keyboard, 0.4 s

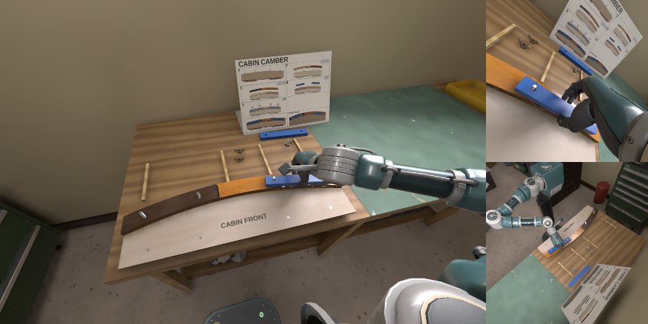R 178 496 352, 2 100 2, -5 -2 100, 33, tips 15 21 125, 24 69 125, 6 69 125, -10 43 56, -22 42 51. Base. Head -13 50. Camera 568, 0 76 65, 100 0 0

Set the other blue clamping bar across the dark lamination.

> r22 z15 thumb 0 -4 0 index 0 9 0 middle 0 9 0 ring 0 -3 8 little 0 -1 6
